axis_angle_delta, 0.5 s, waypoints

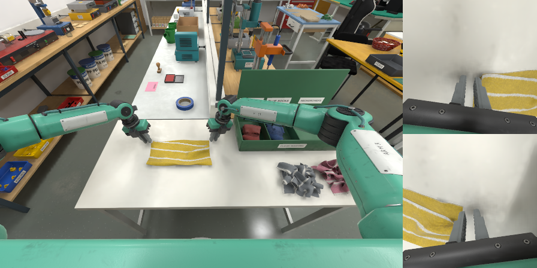R 634 -62 24, -9 24 -97, 33 -91 -25, 15. L 623 273 24, 0 -26 -97, -5 -96 26, 15. Base. Head 0 49. Camera 135 1 631, 66 0 -75, 0 -100 0

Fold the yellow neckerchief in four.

right position: 0.1 -0.3 4.0; rotation: -0.83 -0.19 -0.53 6.1; gripper: 2.4
left position: 0.0 0.6 4.0; rotation: 1.00 0.02 0.00 5.1; gripper: 2.4
base: 0.0 0.0 0.0
